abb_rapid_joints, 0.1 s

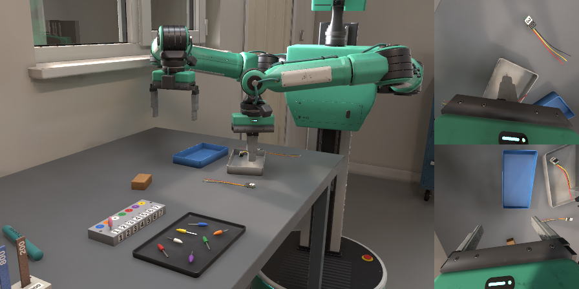R joints 107 55 -95 87 -81 99 -147, 630 -387 150, 0 0 -100, 0 100 0, 110. L joints 101 -8 -102 66 103 -83 -83, 604 -164 42, 3 2 -100, 42 -91 0, 0. Torso joints 528. Camera 1686 104 390, -91 -31 -27, -33 94 1
T_ROB_R: MoveAbsJ [107.1,54.6,-95.1,87.0,-80.7,99.2,-147.3], vmax, fine, tool0;
T_ROB_R: g_MoveTo 110.0;
T_ROB_L: MoveAbsJ [100.6,-7.7,-101.7,66.0,102.7,-82.7,-82.9], vmax, fine, tool0;
T_ROB_L: g_MoveTo 0.0;
Set_torso [527.8];

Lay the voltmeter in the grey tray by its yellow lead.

T_ROB_L: MoveAbsJ [98.8,-7.4,-101.7,64.6,102.7,-82.4,-84.6], vmax, fine, tool0;
